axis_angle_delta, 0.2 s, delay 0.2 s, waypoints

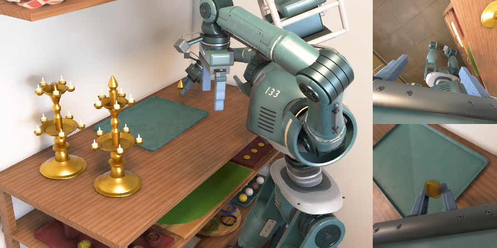R 209 -747 102, 66 9 -74, 13 -99 -1, 27. L 316 156 468, 0 0 -100, 0 -100 0, 110. Base. Camera 599 1182 921, -19 -87 -45, -98 20 2

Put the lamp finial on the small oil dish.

right position: 0.0 0.0 0.0; rotation: -0.01 -1.00 0.04 0.4; gripper: 1.6
left position: 0.0 0.0 0.0
base: 1.0 1.1 0.0
